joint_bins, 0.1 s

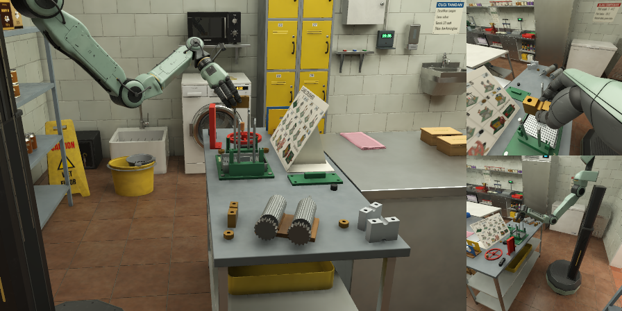R joints -40 35 84 -52 -109 115, 675 264 1126, 55 3 -84, 8 -100 1, 18, tips 20 37 148, 27 74 150, 5 74 149, -16 73 145. Torso joints 773. Base. Camera 517 -1319 1460, 9 94 -33, 100 -9 0

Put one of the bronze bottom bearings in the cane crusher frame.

127 134 117 129 129 135 8 128 128 128 128 128 128 128 128 128 128 128 128 128 128 128 128
